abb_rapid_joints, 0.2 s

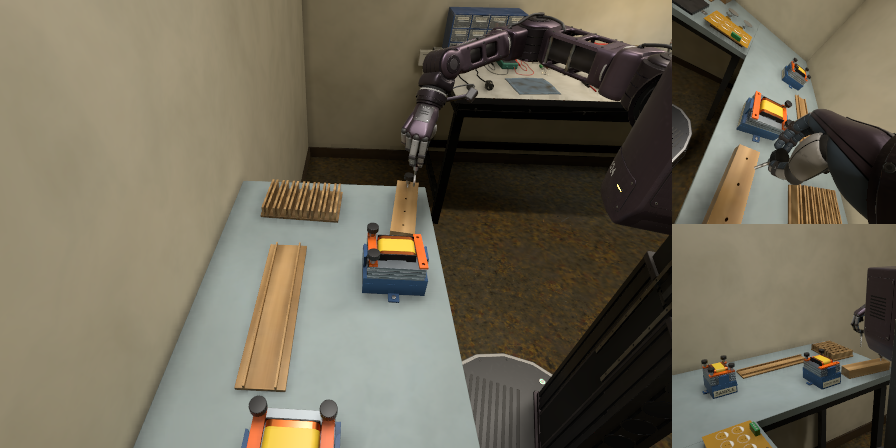R joints 91 54 -96 107 110 -54 -38, 458 -114 207, 1 -1 -100, 14 99 -1, 17, tips 13 25 104, 20 52 105, 5 56 105, -9 36 47, -18 35 43. Torso joints 750. Base. Camera 382 652 662, 25 -71 -66, -94 -34 1
MoveAbsJ [90.9,54.5,-96.0,106.9,109.7,-53.5,-37.7], vmax, fine, tool0;
g_MoveTo 16.9;
Set_thumb [13.3,24.8,104.1];
Set_index [19.8,52.4,104.6];
Set_middle [5.5,56.3,105.2];
Set_ring [-8.6,35.9,47.0];
Set_little [-18.3,35.0,42.8];
Set_torso [749.6];
Set_base [0.0,0.0,0.0];

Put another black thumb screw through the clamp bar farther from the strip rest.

MoveAbsJ [91.4,47.3,-97.1,109.1,108.9,-51.9,-36.5], vmax, fine, tool0;
g_MoveTo 1.8;
Set_thumb [12.6,32.2,102.1];
Set_index [19.6,51.3,104.4];
Set_middle [4.9,50.0,103.1];
Set_ring [-8.7,36.1,46.9];
Set_little [-18.0,35.0,42.8];
Set_torso [750.7];
Set_base [-0.1,0.0,0.0];
